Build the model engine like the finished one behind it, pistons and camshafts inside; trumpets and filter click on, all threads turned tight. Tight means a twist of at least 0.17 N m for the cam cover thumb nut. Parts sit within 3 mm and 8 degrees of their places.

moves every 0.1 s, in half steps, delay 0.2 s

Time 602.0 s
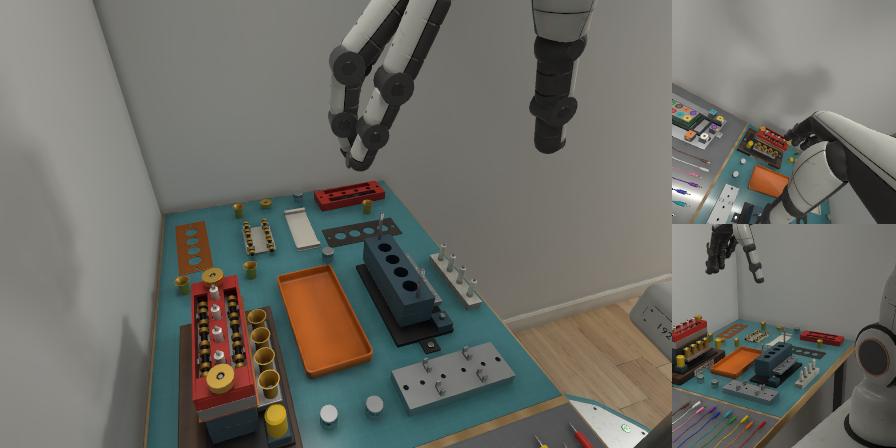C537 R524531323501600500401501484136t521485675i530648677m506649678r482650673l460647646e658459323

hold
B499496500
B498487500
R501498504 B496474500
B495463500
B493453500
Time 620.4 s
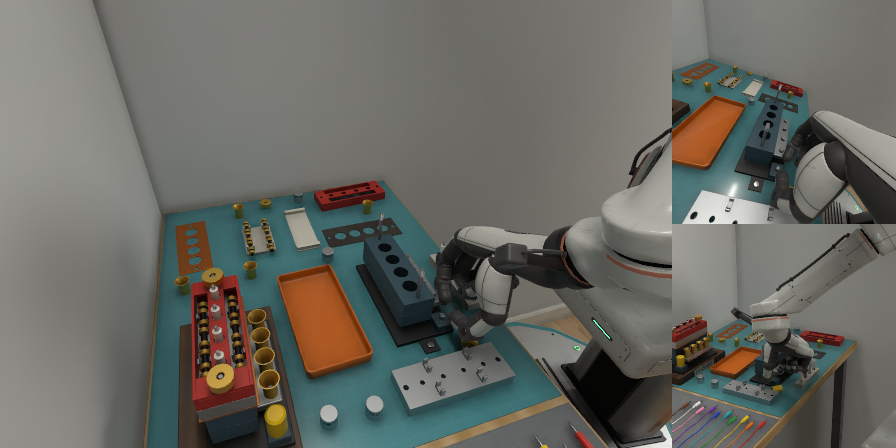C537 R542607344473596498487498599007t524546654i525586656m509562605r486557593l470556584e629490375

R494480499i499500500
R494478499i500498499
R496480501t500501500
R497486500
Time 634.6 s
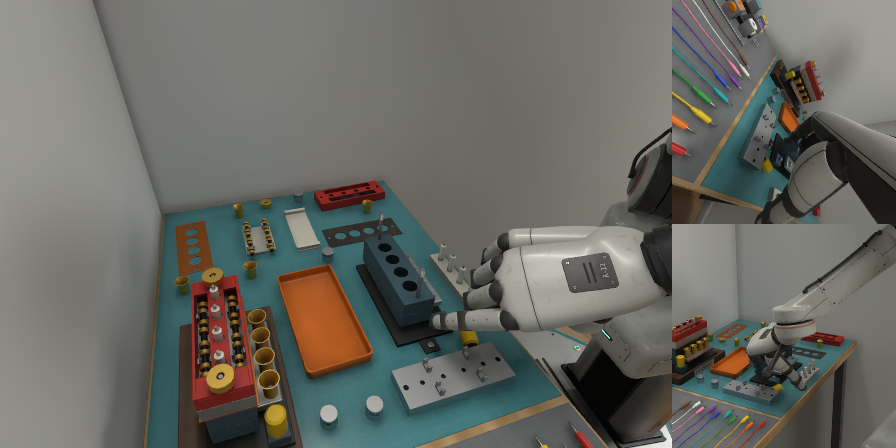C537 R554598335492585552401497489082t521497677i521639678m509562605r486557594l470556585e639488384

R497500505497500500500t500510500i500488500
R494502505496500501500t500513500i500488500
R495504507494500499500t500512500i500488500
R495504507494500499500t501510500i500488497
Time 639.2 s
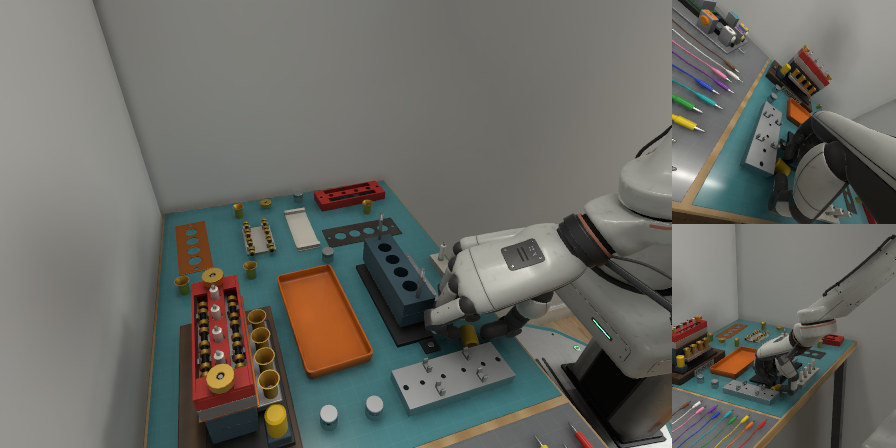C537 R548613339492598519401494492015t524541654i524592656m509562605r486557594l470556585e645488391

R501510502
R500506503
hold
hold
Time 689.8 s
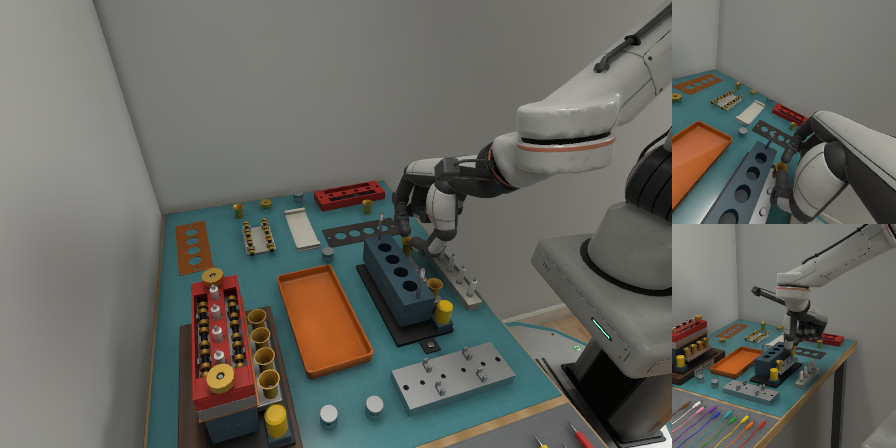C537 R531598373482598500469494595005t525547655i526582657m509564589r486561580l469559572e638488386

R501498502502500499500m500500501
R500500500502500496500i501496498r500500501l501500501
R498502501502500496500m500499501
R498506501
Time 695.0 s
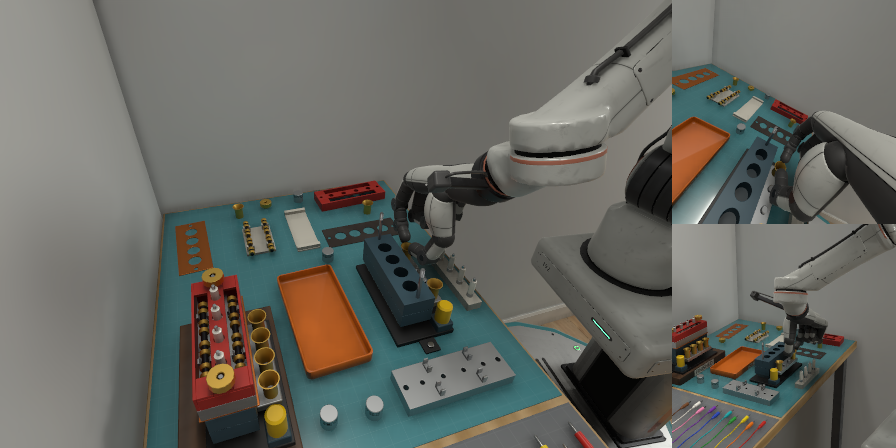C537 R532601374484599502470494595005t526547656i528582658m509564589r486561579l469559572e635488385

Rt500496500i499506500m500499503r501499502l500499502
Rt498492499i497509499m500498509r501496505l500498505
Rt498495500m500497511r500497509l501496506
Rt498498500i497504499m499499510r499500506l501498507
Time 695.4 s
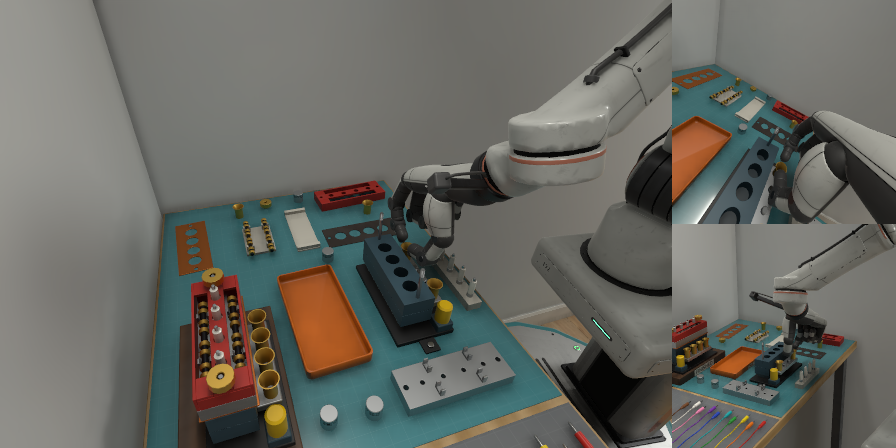C537 R531601373484599502469493595011t526544655i528588658m509563591r486560581l468558574e635488385

Rm499500507r499499504l501500504
Rr500500503l501501504
Rm500501503r500500503
Rr500500503l501500502
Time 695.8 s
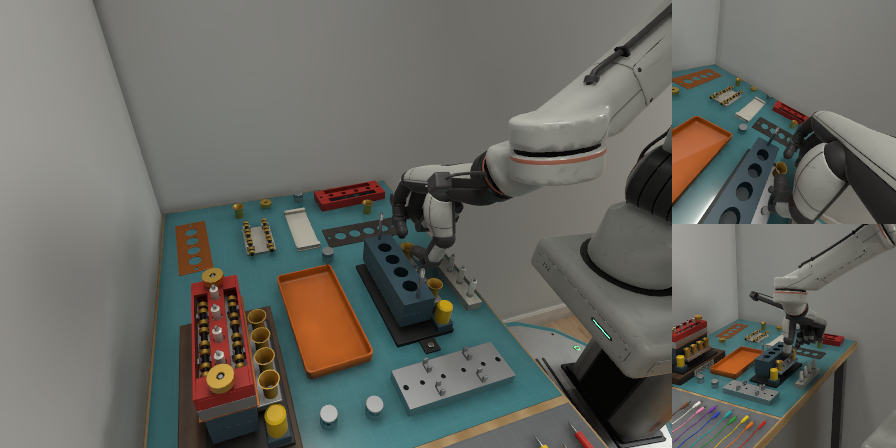C537 R531601373484599502469493595016t524540655i524593657m509561603r486558589l469556581e635488385

Rr500500503l500499502
R501492504r500499502
R496470514
R489454534l501500500
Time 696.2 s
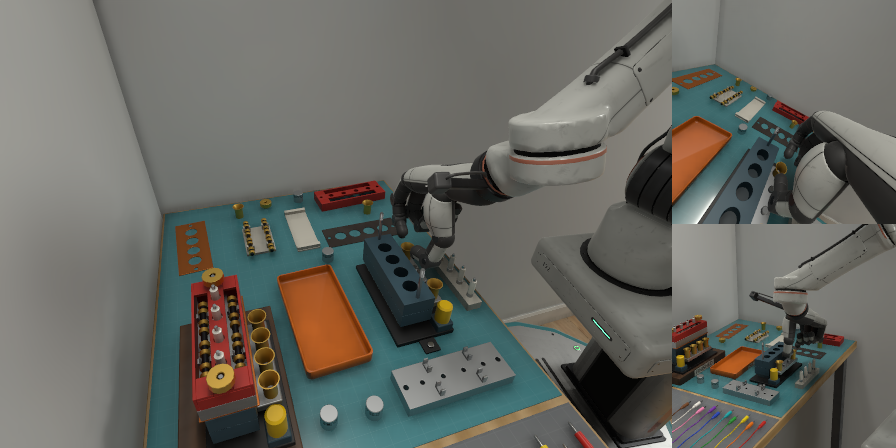C537 R531600373484599502469493595017t524540655i524594657m509562605r486558593l469555584e636488385

R479466569498498501500
R470488597
R468504609
R466512610
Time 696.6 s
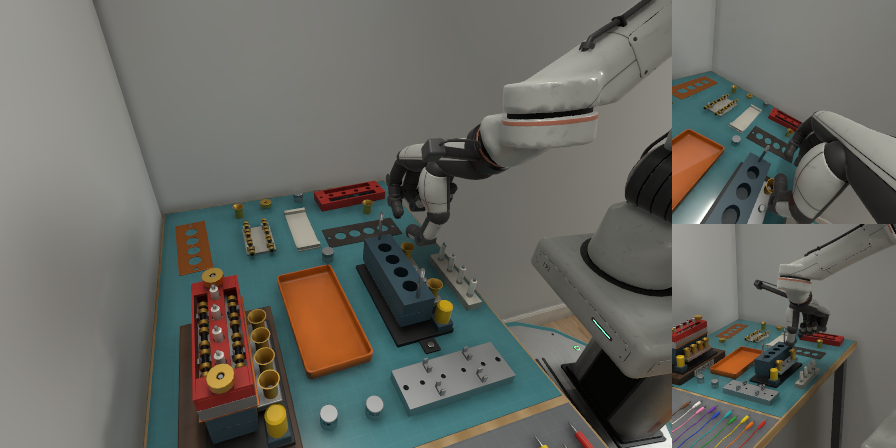C537 R528594384484599500468495595017t524540655i524594657m509562605r486557593l470555585e640488388

R468522603501500504500
R472526595
R478526577
R482530564
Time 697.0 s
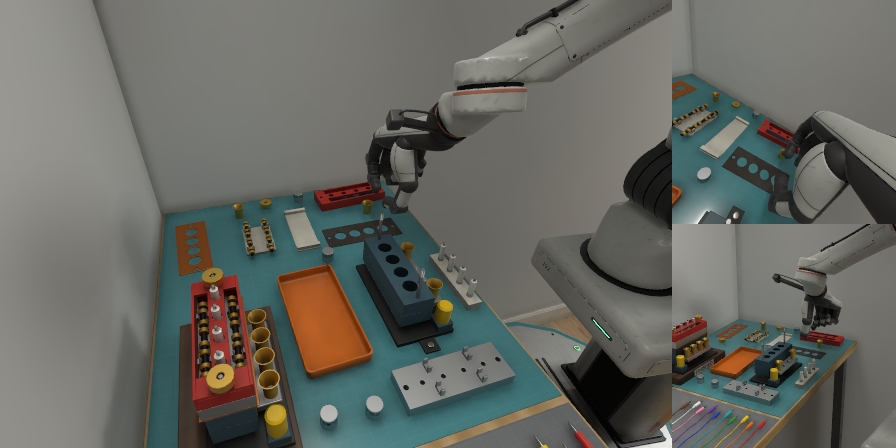C537 R520597407484599499468496594017t524540655i524594657m509562605r486557593l470555585e637488388

R487532544
R493530526
R497516513
hold
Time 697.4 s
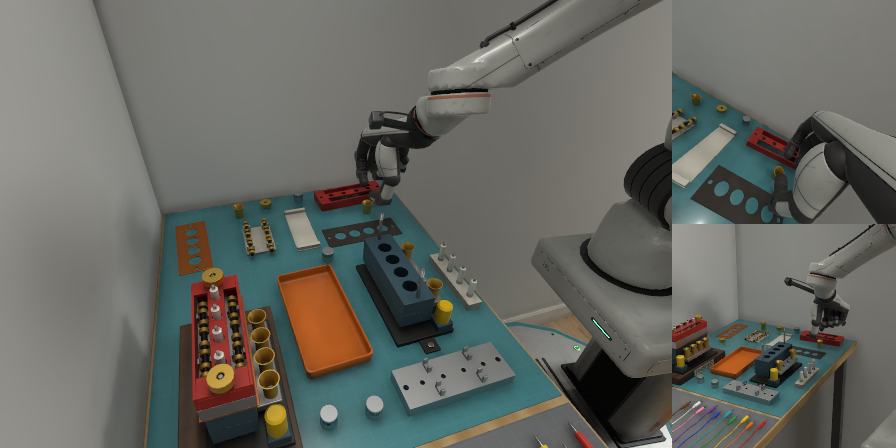C537 R517604419484599499468496595017t524540655i524594657m509562605r486557593l470555585e631489389

R502498499
hold
hold
hold
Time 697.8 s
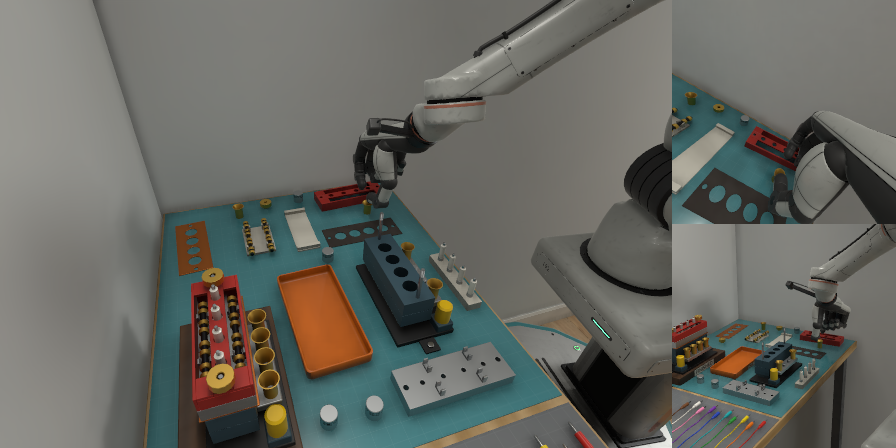C537 R516605420483599500468495595017t524540655i524594657m509562605r486557593l470555585e630489389

hold
R502500499
hold
hold
R506506501498502501500
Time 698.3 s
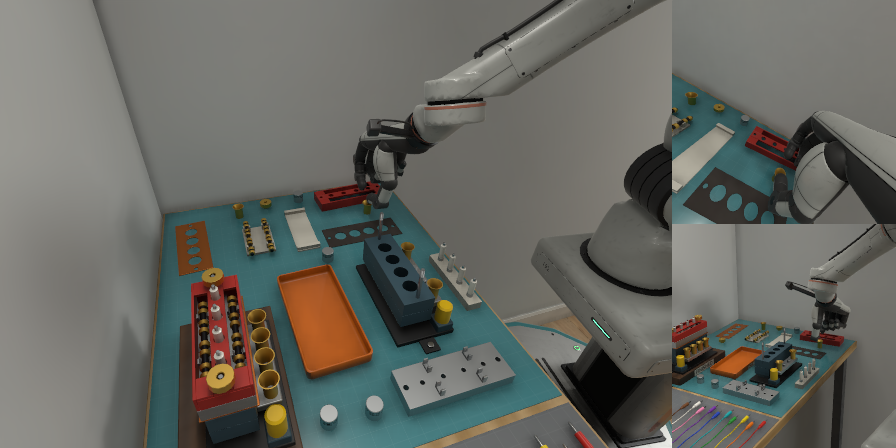C537 R517605420483599500468494595017t524540655i524594657m509562605r486557593l470555585e630489389

R511512501
R510518500
R504520499
R500514500
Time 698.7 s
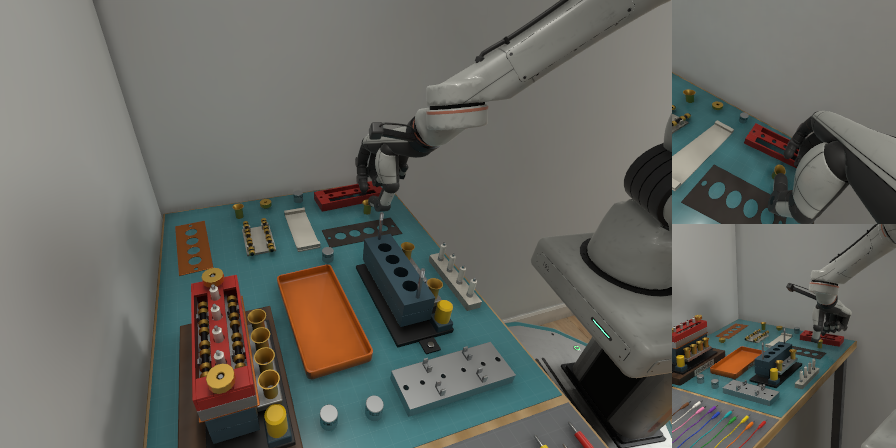C537 R518608420482598500469495595017t524540655i524594657m509562605r486557593l470555585e630489389

hold
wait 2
Rt500505500i500495500
hold
Ri501494500
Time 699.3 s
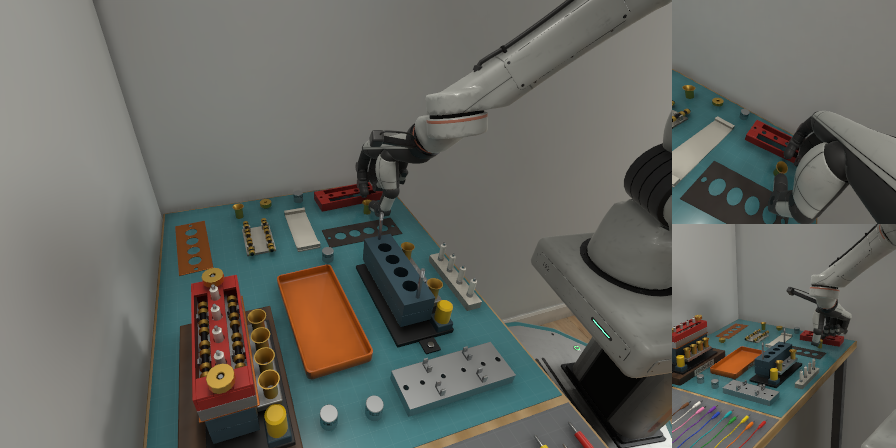C537 R518610420482598500469495595016t524540655i524594657m509562605r486557593l470555585e629489389

Rt500502500i501494500
Ri501494500
Rt500502499i500494499
Rt500503499i500494499
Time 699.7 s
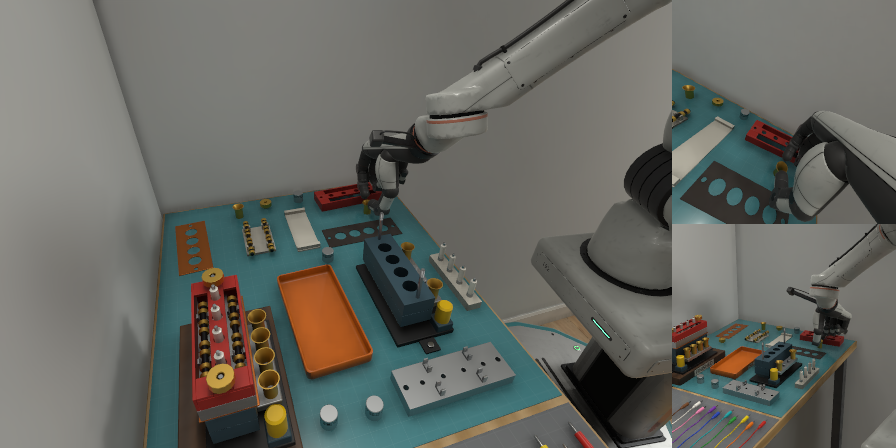C537 R518610420482598500469495595007t524545655i525586657m509562605r486557593l470555585e629489389

Rt500504500i501495500
Rt500501499i500498499
Rt501504498i501496497m500500497r500501497l500501497
Rt501507496i501493495m500499495r500500496l501500496
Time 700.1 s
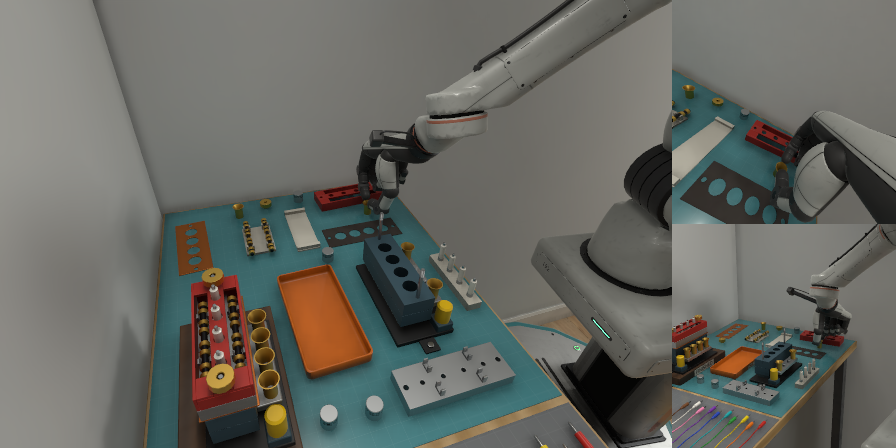C537 R518610420482598500469495595004t524547655i526582658m509562605r486557593l470555585e629489389

Rm500500495r500500496l501501496
R503486495t501509496i502491496m500500495r500500496l501501496
R506464482m500500496r500500496l501501496
R514444457m500500496r500501496
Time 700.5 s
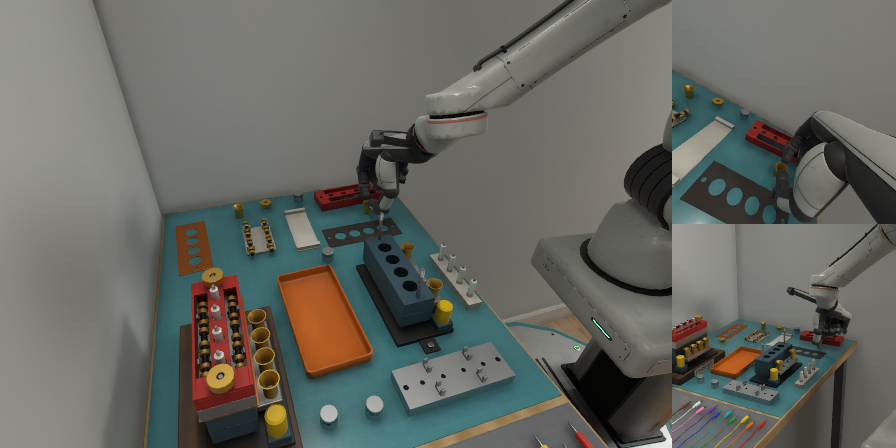C537 R518610420483598500469495595004t524547655i526582657m509562600r486557589l470556580e630489389

R523436427m500500496r500501496l500501497
R530438401m500500496r500501496l500501497
R532448391499500498500m500500496r499501496l500501497
R532456388m500501496l500501497
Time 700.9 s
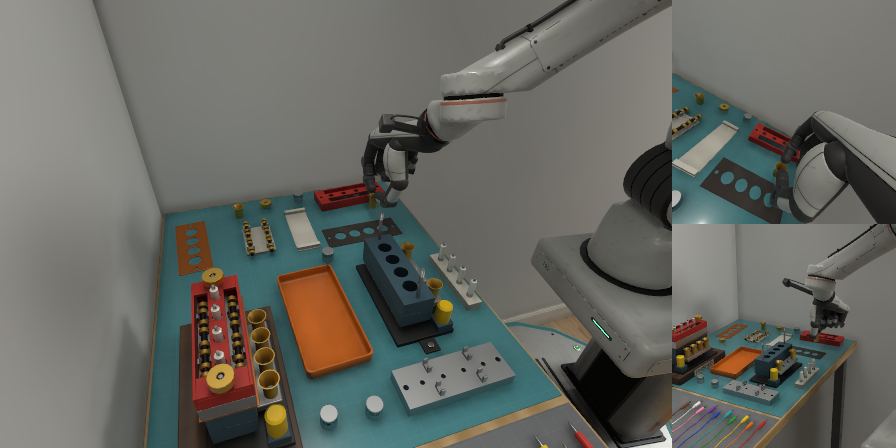C537 R522597408482598500469494595004t524547655i526582657m509562594r486558584l470558576e640488388

R533464385r499502498
R534476384m500502498l500501499
R534488384
R532506397r500502499
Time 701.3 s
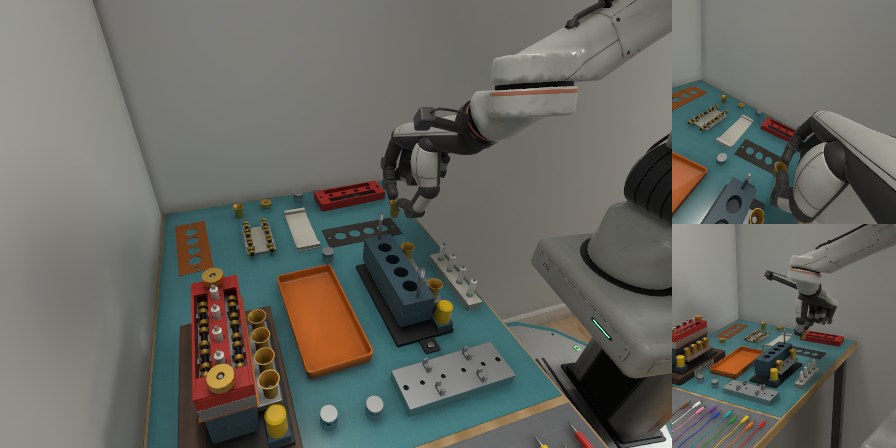C537 R529588383481598501470493595005t524547655i526582657m509563590r486559580l469559573e643488389

R524528416
R516542443
R510548468
R505538488
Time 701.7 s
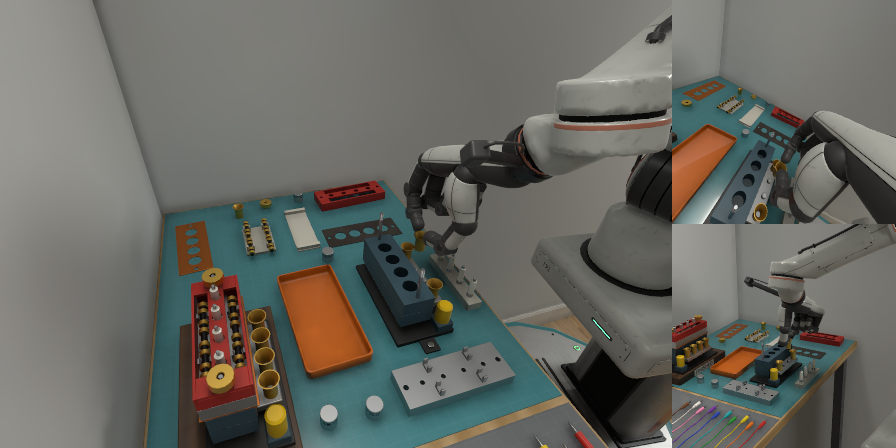C537 R535591362482598502470493595005t524547655i526582657m509564589r486561579l469559572e637488385

hold
hold
R501498502
hold
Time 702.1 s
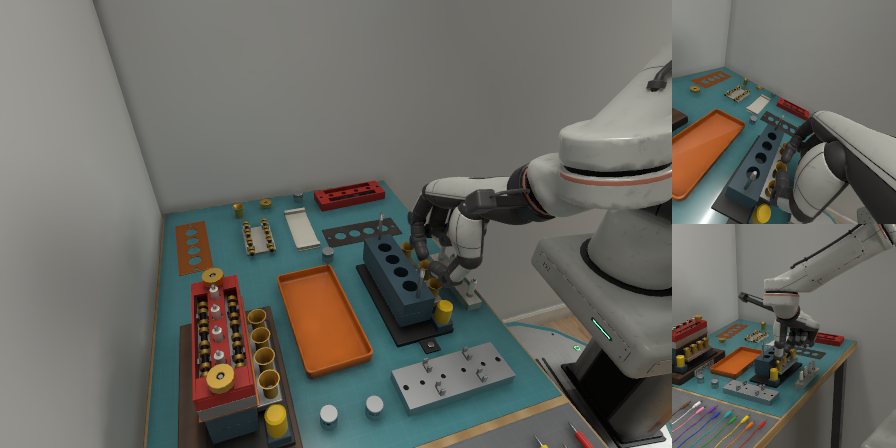C537 R535597359482598501469494595005t524547655i526582657m509564589r486561579l469559572e635489383

hold
R500498503
R500500503
R501506502
R501510502
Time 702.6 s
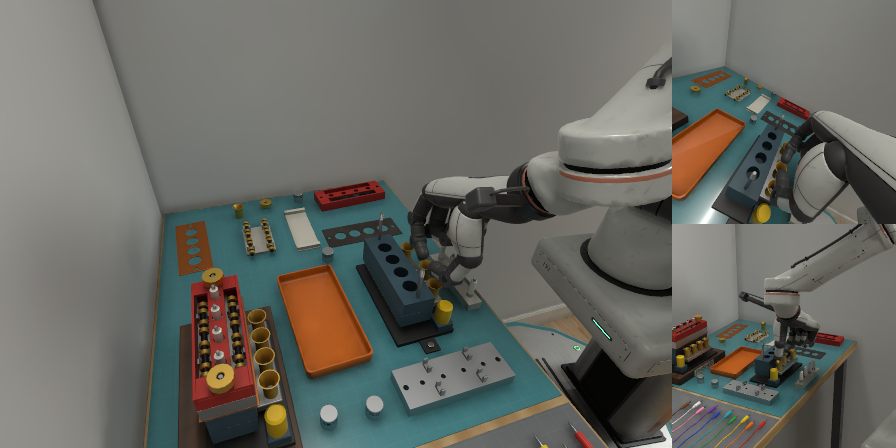C537 R535597359482598500469494595005t524547655i526582657m509564589r486561579l469559572e635489383

R500510500
R501510502
R501510502
R501508502
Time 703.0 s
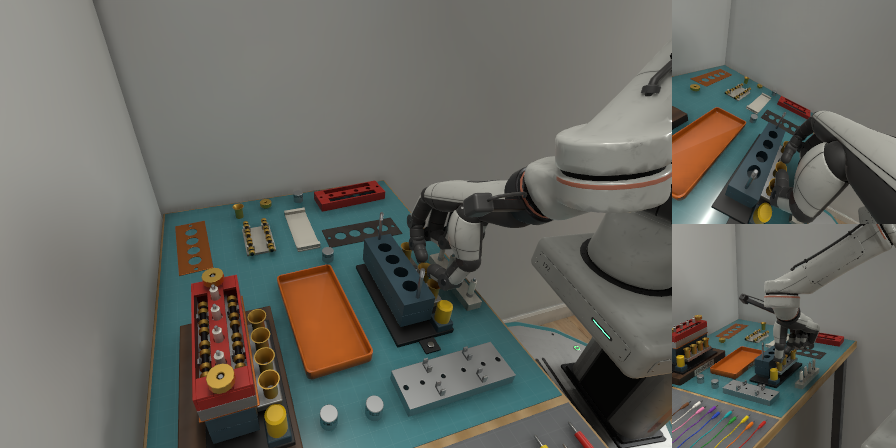C537 R535600359482598500469494595005t524547655i526582657m509564589r486561579l469559572e634489383

R501498502
hold
hold
hold
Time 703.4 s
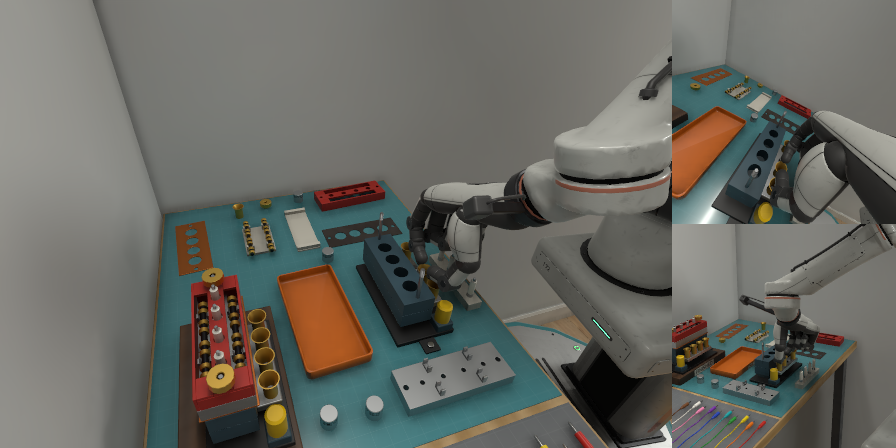C537 R535600359482598500469495595005t524547655i526582657m509564589r486561579l469559572e635489383

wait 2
Rt501506498i500495497
Rt500501500i500499500
Rt500499500i500501500
Rt500498500i500502500
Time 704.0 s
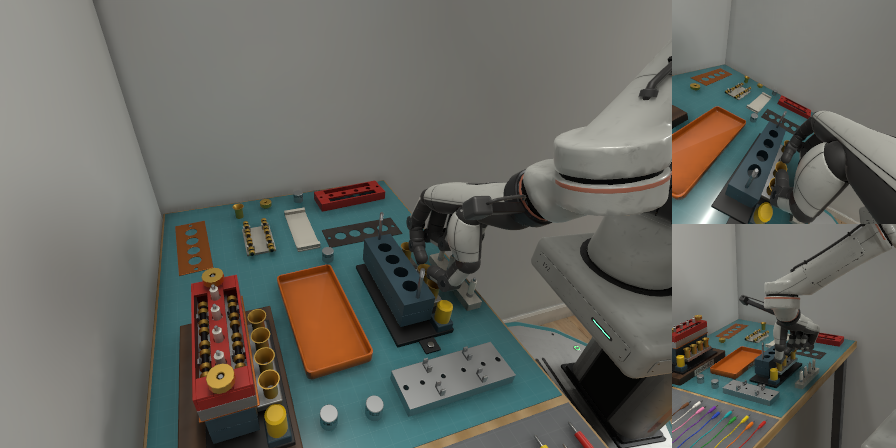C537 R535600359482598500469494595005t524547655i526582657m509564589r486561579l469559572e635489383

Rt500497500i500503500
Rt500497500
hold
hold
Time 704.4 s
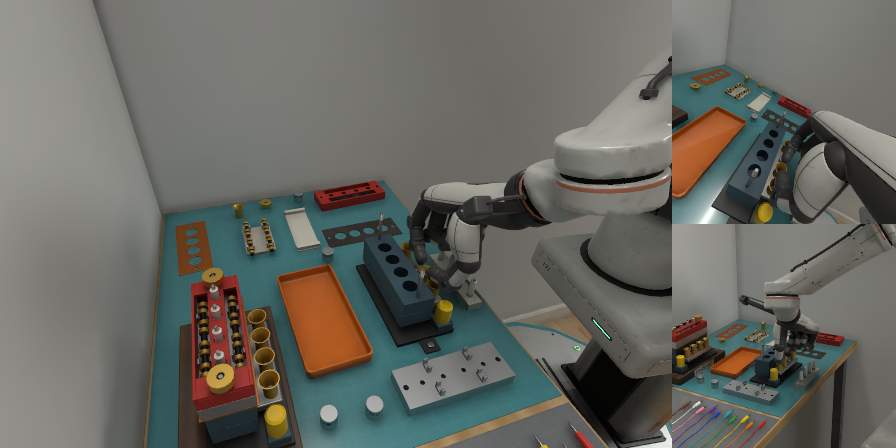C537 R535600359482598500469494595009t524545655i526585657m509564589r486561579l469559572e635489383

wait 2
R500498500
R500492500
R500488500t500501500i499502500m500499505r500499502l500499502
Rt500503500i499502499m500499508r500500505l500497507
Rm500500508r501498506l500498505
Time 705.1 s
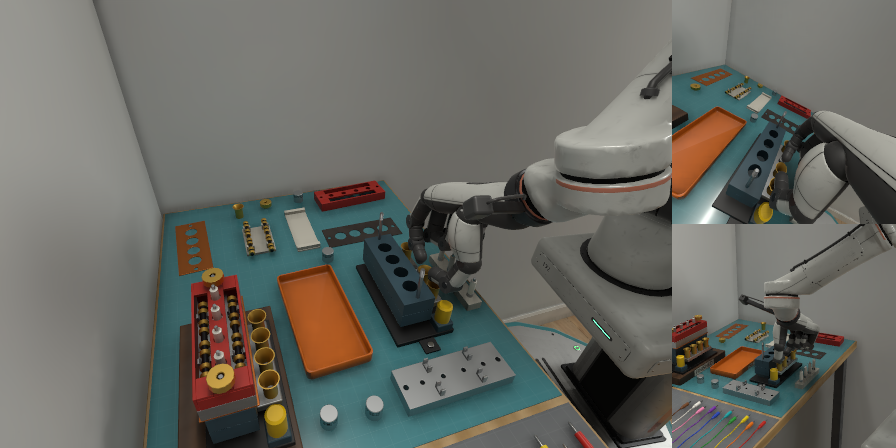C537 R535599359482598500469494595010t524543655i526585657m509564589r486561580l469559572e635489383

R500498503m500500508r500495506l501498507
Rm500500503r500497506l502499506
Rt500504500i500496500m500499507r499499507l501499506
Rt500505500i500495500
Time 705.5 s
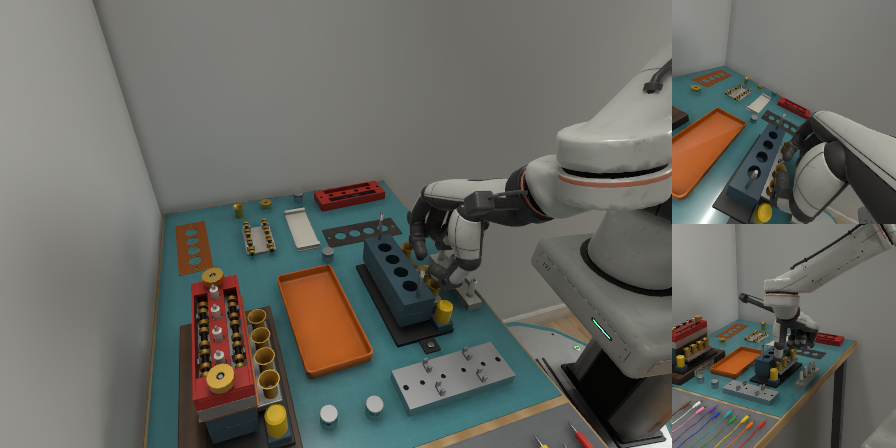C537 R535598359482598500469494595008t524546655i525587656m509563600r486557587l469556581e635489383

Ri500495500r500500503
Rt500503500i501495500
Rt500503500i501495500
Rt500503500i501495500
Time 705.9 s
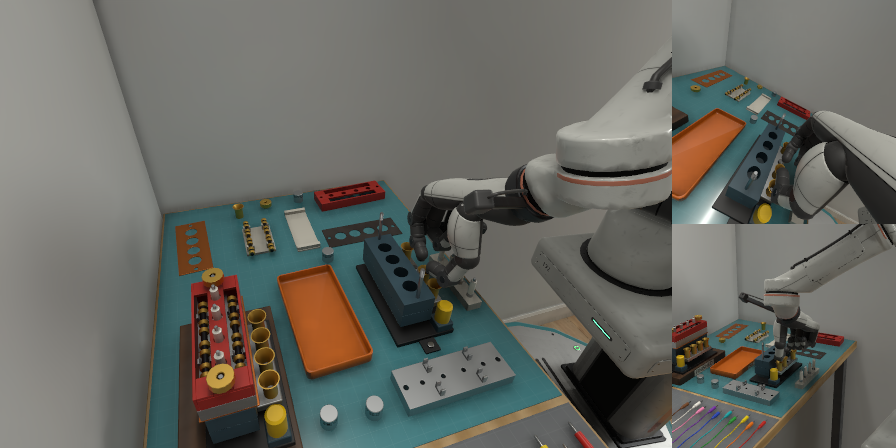C537 R535598359482598500469494595000t524551655i525583657m509562605r486557593l469555585e635489383

Rt500504500i500495500
Rt500504500i500495500
R501502502t500504500
R501506502t500500499i500499499
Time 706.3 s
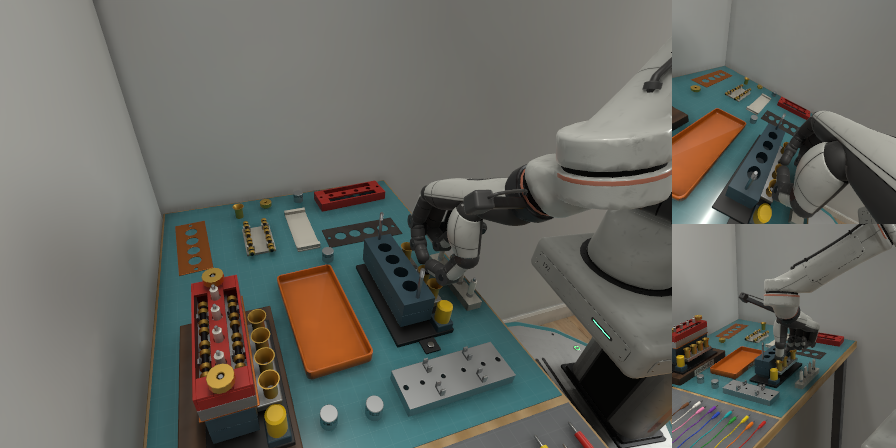C537 R535598359482598500469494595000t524555655i526576657m509562606r486557594l469555585e635489383

R501510502t501503498i501496498m500500499r500500499l501500499
R500510500m500500496r500501497l501501496
R501510502t501505498i501494497m500499495r500500496
R501510502t500502500i500498499m500500495r500500496l501501496
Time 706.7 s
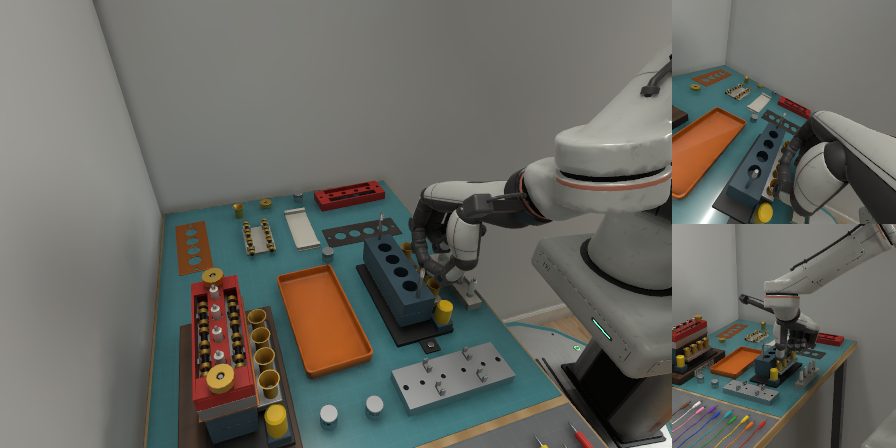C537 R535600359482598500469494595000t524556654i527575657m509562605r486557593l470555585e634489383

R500514503t501504499i501495498m500500495r500500496l500500497
R500518503t501508497i502492496m500500496r500500496l500500497
R501522504t502510496i502490494m500500496r500501496l500501497
R501526504m500500496r500501496l501501497
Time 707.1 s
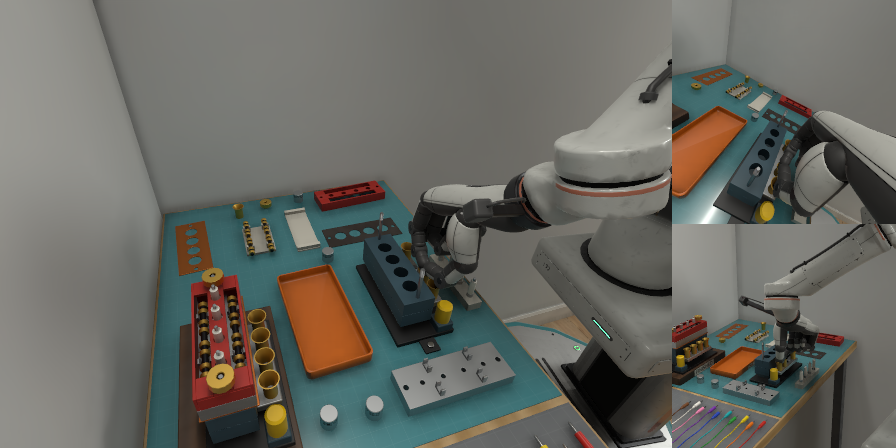C537 R535601359482598500469495595000t524558653i527574656m509562598r486557587l470557579e634489382

R501530504i501490495m500500496r500501496l501501497
R501534504m500500496l500501497
R502538506m500501497r499501497l500501497
R498500501500500500500m500501497r499502498
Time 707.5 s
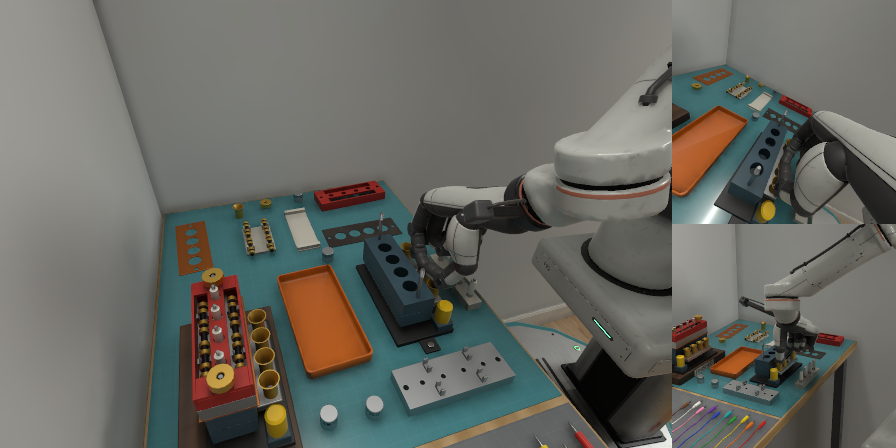C537 R535601358481598499469495595000t524558651i527573655m509562593r486558583l470558575e634489382

Rt502509499m500502498
Rr500502499l500501499
Rr500502499
hold
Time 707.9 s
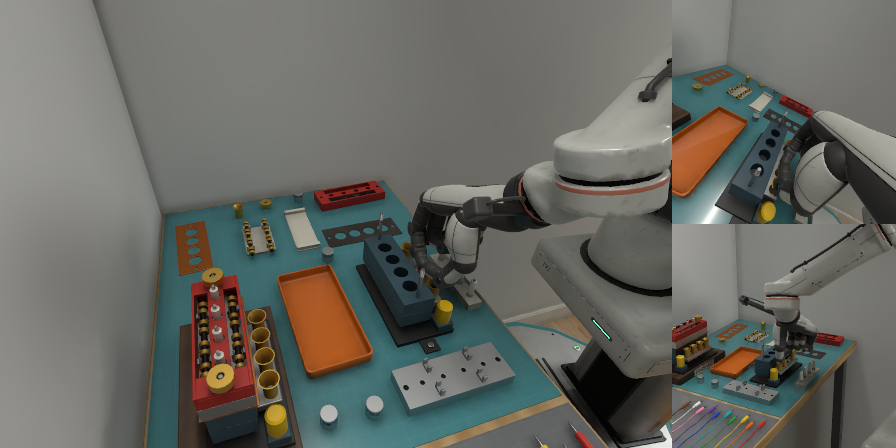C537 R535601358481598499469495595000t524558653i527573656m510564589r486559580l469559573e634489382

hold
R500500503
R500496503t501507497i502492496m500500498r499501498l500500499
Rt501502499i501497498m500501496r499501497l500501497
Rt500499500i500500499m500500499r500501499l500500499
R501498502t500499500m500499504r500499503l501498503
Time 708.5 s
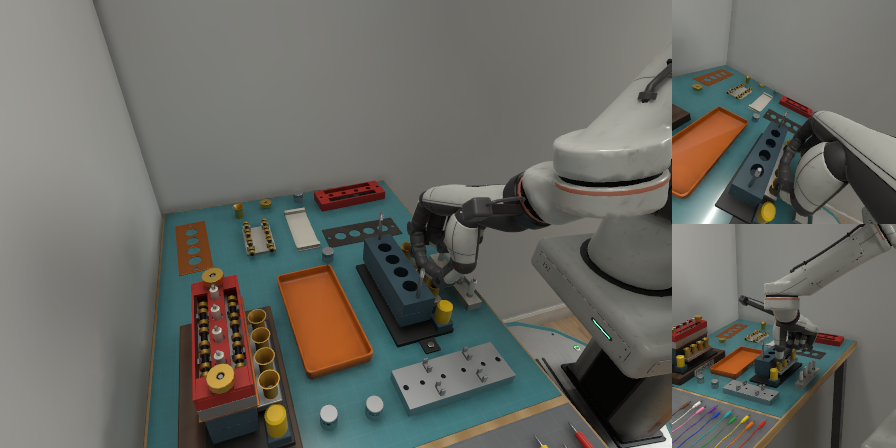C537 R535600358481598499469495595000t524558653i527574656m510565587r485561578l468560571e634489382

Rm500498507r500498505l501497505
R501494502i501500500m500499506r500499502l500499502
R498468501500502500500t500496500i500504500m499499506r500499502l501500502
R495436504500504500500t500488501i498513501m499499507r501496505l502497505
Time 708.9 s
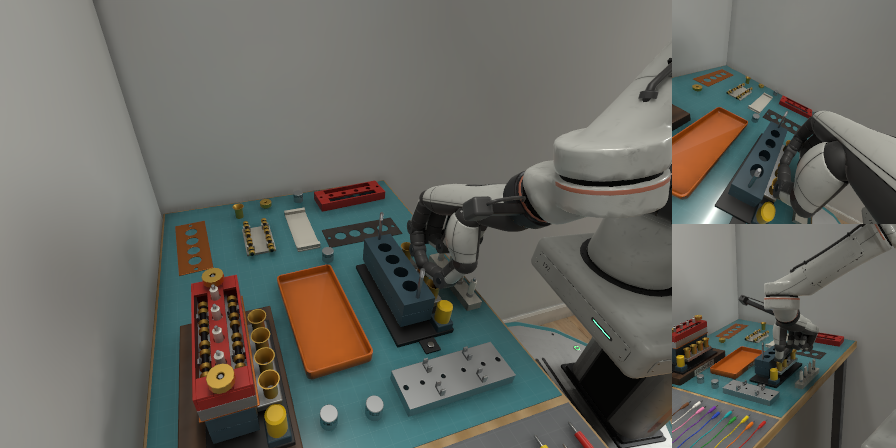C537 R535600358481598499469495595000t524556653i527575656m510563593r486560582l468558574e634489383

R479414515498508501500t500484502i497518501m499500509r500499507l501499506
R457410530500512503500t500488501i498514500m500500503r500499506l500499504
R436428545500518503500m500500503l500500502
R416452556499520506500m500500503r500500503l501500502
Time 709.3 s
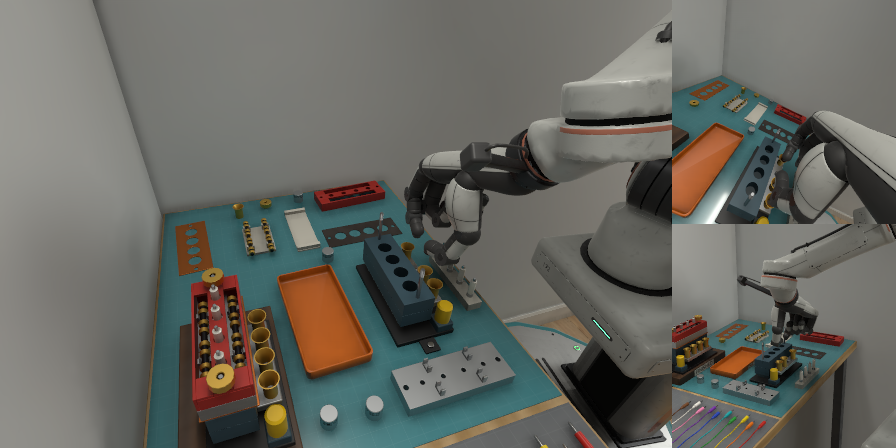C537 R530583361480598500474495597015t524541655i525592657m509562602r486558588l469556580e637488385

R406480562499522506500m500500504r500500503l501500502
R401494565501524507500r500500503l501500502
R405510564501524507500t500501500r500500503l500500502
R405518564502526509500l500500502
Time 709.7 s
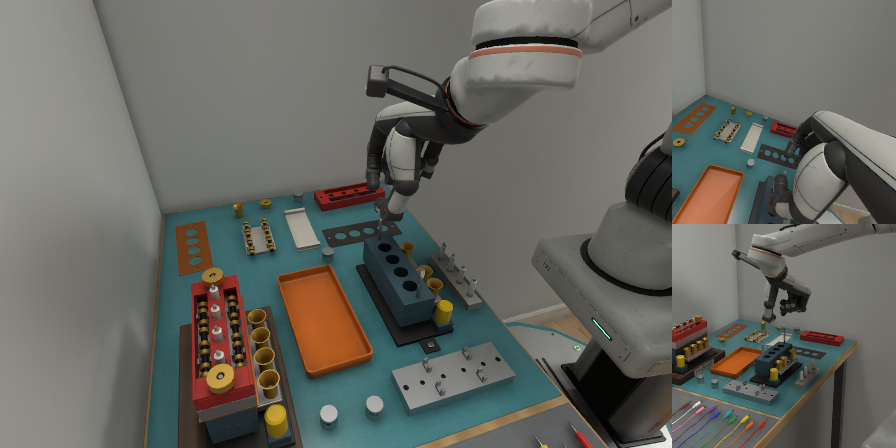C537 R510577374478597502491495599018t524539655i524594656m509562605r486557592l470556582e624490380

R404526563502526509500
R406530562502526509500
R409534562502526509500
R410538561502524509500
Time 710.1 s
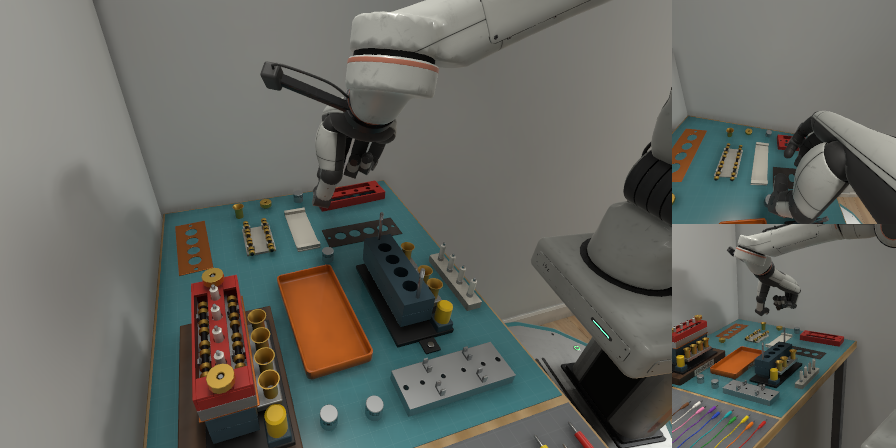C537 R489582388475596508511495599017t524540655i524594657m509562605r486557594l469556584e603498377

R410544561502522509500
R413546558502520509500
R418546554504518507500
R421548552502516506500
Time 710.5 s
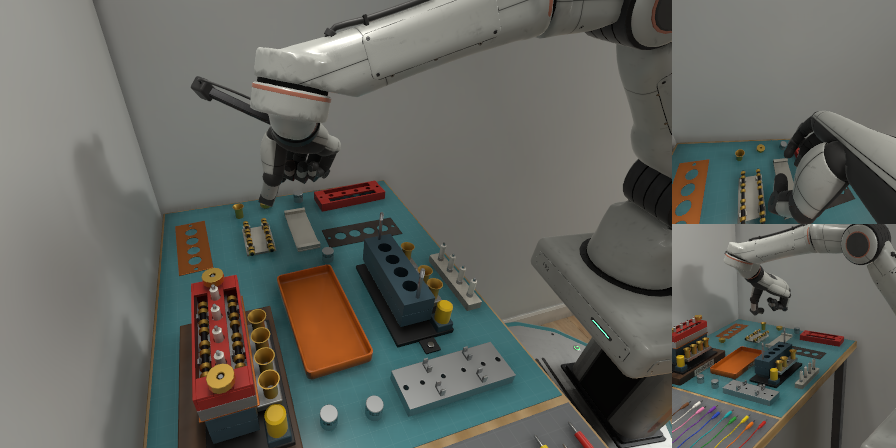C537 R469591401472595513528495596017t524540655i524594657m509562605r486558594l469556584e582513378

R433548544502510506500
R445544537502506506500
R462538526
R474532519
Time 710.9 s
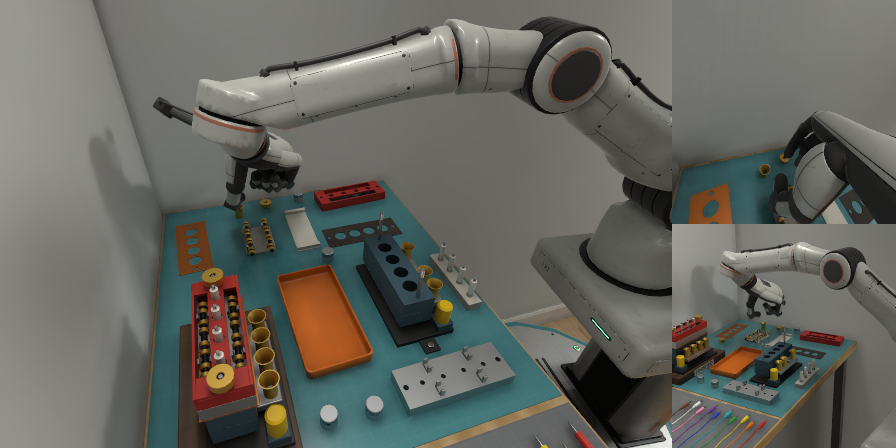C537 R454602412472594517538494592017t524540655i524594657m509562605r486558594l469556584e566532380

R488516510
R497504503
hold
hold
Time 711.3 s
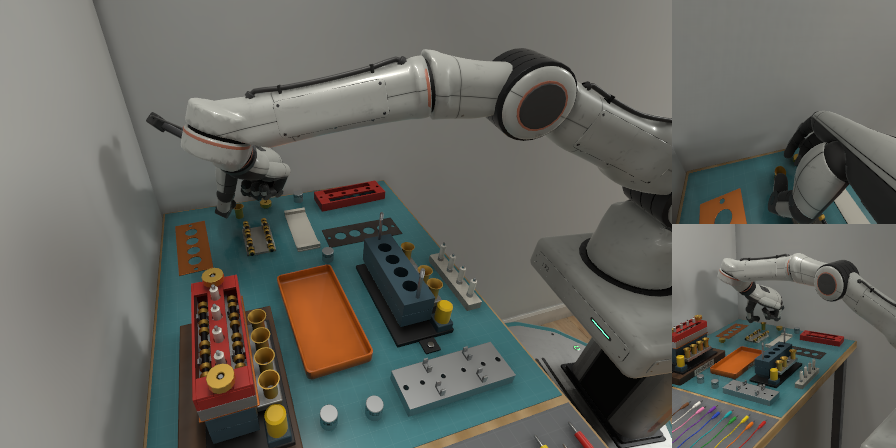C537 R450606414471594518538494592017t524540655i524594657m509562605r486558594l469556584e563538381

hold
hold
hold
R503496500
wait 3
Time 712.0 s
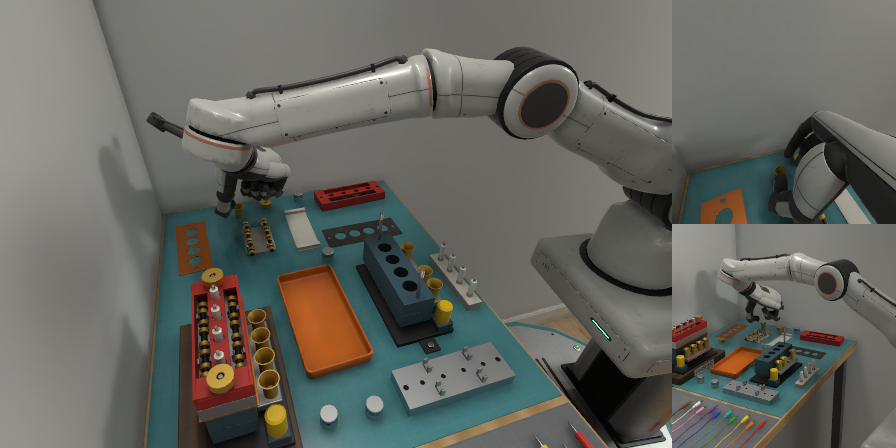C537 R450606414471594518537494593017t524540655i524594657m509562605r486558594l469556584e563537381

R503516500
R503530500
R503524500499502498500
hold
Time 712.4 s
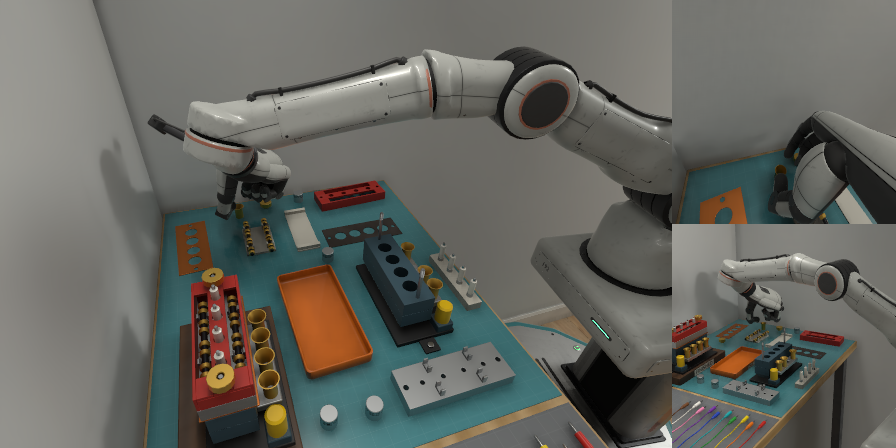C537 R450610414471594518537494593017t524540655i524594657m509562605r486558594l469556584e563538381

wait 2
Rt500502500i500498500
Rt500504500i500496500
Ri500496500
Rt500503500i500496500
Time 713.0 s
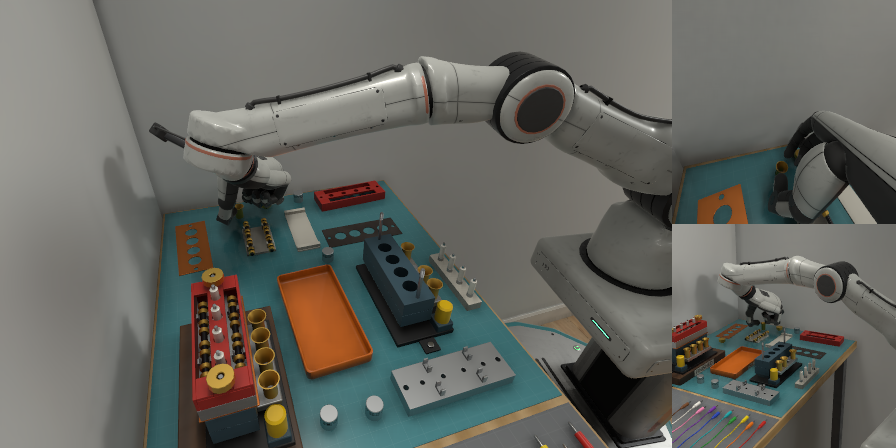C537 R450610414471594518538494592015t524541655i524594657m509562605r486558594l469556584e562539381

Ri500496500
Rt500502500i500496500
Rt500503500i501496500
Rt500503500i501495500
Rt500503500
